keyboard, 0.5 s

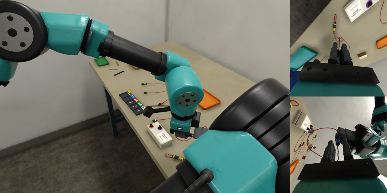R 149 448 411, -94 -2 35, -23 -73 -64, 23. L 100 448 418, 8 98 16, 33 -18 93, 11. Camera 600, -2 59 81, 100 4 0

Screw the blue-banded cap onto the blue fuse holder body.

R> a3 r3 s10 i52 l19 L> x11
